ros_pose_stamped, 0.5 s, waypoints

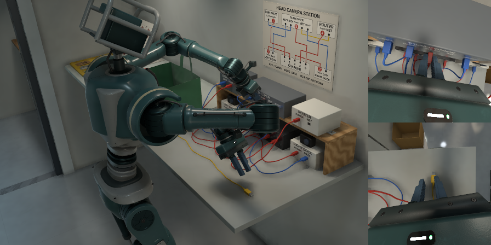R 333 -267 89, 13 -56 -82, -97 -23 0, 24. L 596 -12 198, 56 0 -83, 1 -100 0, 11. Base. Camera -390 -1240 933, 40 79 -46, 86 -49 -9
right_pose: {position: {x: 0.3326, y: -0.2665, z: 0.0895}, orientation: {x: 0.747, y: -0.592, z: 0.238, w: 0.187}}
right_gripper: {position: 0.0237}
left_pose: {position: {x: 0.5958, y: -0.0115, z: 0.1982}, orientation: {x: 0.956, y: 0.004, z: 0.294, w: 0.001}}
left_gripper: {position: 0.0107}
base: {forward: 0.0000, left: 0.0000, turn_left: 0.000}

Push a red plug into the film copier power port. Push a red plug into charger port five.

right_pose: {position: {x: 0.3340, y: -0.2667, z: 0.0887}, orientation: {x: 0.747, y: -0.592, z: 0.237, w: 0.187}}
left_pose: {position: {x: 0.6117, y: -0.0100, z: 0.1972}, orientation: {x: 0.954, y: 0.002, z: 0.300, w: 0.000}}
left_gripper: {position: 0.0000}
